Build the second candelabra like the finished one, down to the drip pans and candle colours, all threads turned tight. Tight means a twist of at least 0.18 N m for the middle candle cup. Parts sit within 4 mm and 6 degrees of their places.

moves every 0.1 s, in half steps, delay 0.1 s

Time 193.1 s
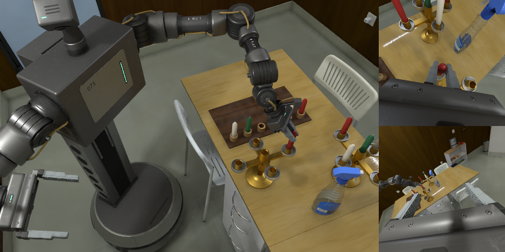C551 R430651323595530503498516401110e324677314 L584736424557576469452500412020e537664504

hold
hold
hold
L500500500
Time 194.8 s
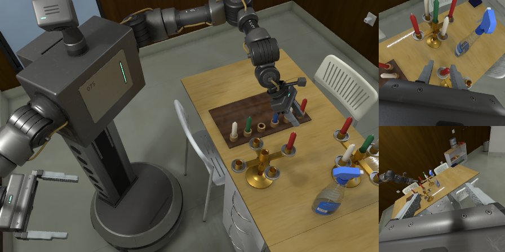C551 R429651322595530503498516401110e324677314 L586717433558576470454500411041e535653511

L526484599500494500500
L527508602500494500500
L526530599502494501500e485520574
L524552589502494501500e485528563
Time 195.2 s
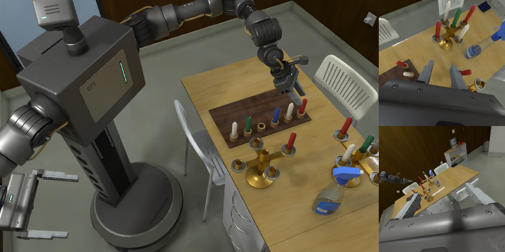C551 R429650323595530503498516401110e324677314 L592715454559576473458500409041e533653529

L523566582500494500500e482534560
L519578576500494500500
L520582570500494500500
L518584565500494500500
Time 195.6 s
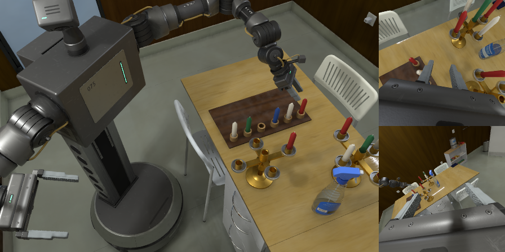C551 R429650323595530503498516401110e324677314 L597730471560577476462500407041e529660541

L516584564500494500500
L514578557500494500500
L512572551500494500500
L510560542
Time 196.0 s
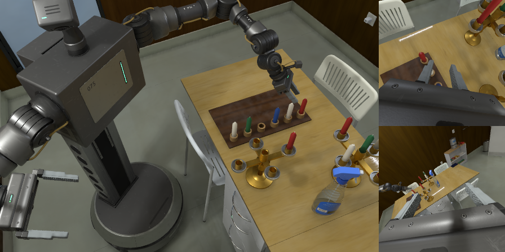C551 R429650323595530503498516401110e324677314 L600747484560577479467500406041e527669547

L507548529500498500500e498514505
L504528517500498500500
hold
hold
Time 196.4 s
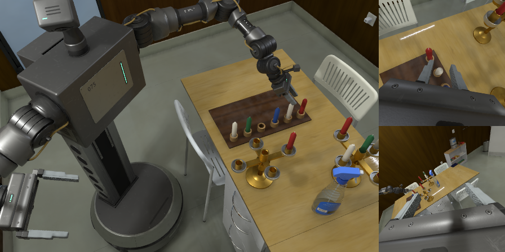C551 R430650323595530503498516401110e324677314 L602756490561577480468500405041e526673549

hold
L498522499
L500544500
L500552500
L500548500
